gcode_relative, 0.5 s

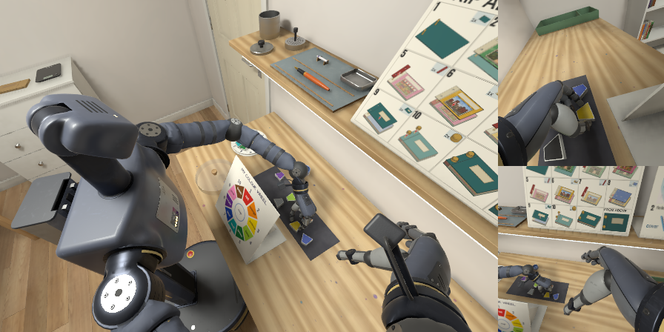R 527 -257 526, -8 57 -82, 99 15 0, 96, tips 15 -12 123, 21 106 124, 4 106 125, -13 107 122, -28 104 102. L 516 9 32, -37 -17 -92, -41 91 0, 20, tips 15 -22 124, 15 -71 125, 6 -43 74, -10 -40 66, -22 -39 60. Camera 331 -354 915, 5 63 -78, 98 -20 -10

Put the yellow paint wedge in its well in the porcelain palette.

T2 G91 G1 X0.2 Y0.2 Z-4.2 A0.0 B0.0 C0.0 S1.4
T2 M100 (thumb) 0.1 -9.5 -0.8
T2 M100 (index) 1.1 9.7 -0.8
T2 M100 (middle) 0.0 -0.1 -1.2
T2 M100 (ring) 0.0 -0.1 -2.0
T2 M100 (little) 0.3 -0.8 -1.4
